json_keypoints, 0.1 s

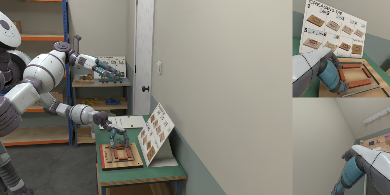R 701 -213 1435, 83 35 -43, 39 -92 2, 119, tips 21 -14 152, 30 130 154, 6 130 155. L 701 177 857, 18 -72 -67, -97 -24 0, 41, tips 22 -15 153, 22 -98 155, 9 -54 93. Base. Camera 887 -1532 1729, -2 95 -30, 100 3 3
{"right": {"points": [601.4, -254.3, 1487.3, 673.8, -148.9, 1433.7, 728.7, -276.6, 1437.0], "thumb": [21.3, -13.6, 151.9], "index": [29.9, 129.6, 153.6], "middle": [5.8, 130.2, 154.5]}, "left": {"points": [678.7, 262.6, 937.3, 671.1, 169.2, 856.4, 730.1, 183.9, 856.7], "thumb": [21.8, -14.6, 153.4], "index": [21.6, -97.6, 155.1], "middle": [8.9, -54.1, 92.7]}, "base": [0.0, 0.0, 0.000]}

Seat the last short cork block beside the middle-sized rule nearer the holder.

{"right": {"points": [601.6, -254.2, 1487.3, 674.1, -148.8, 1433.6, 728.9, -276.4, 1437.0], "thumb": [21.2, -13.5, 151.9]}, "left": {"points": [678.7, 262.5, 944.4, 671.9, 169.4, 863.4, 729.5, 183.8, 863.7], "thumb": [19.8, -16.5, 153.3], "index": [21.6, -97.5, 155.0], "middle": [8.9, -54.0, 92.2]}}
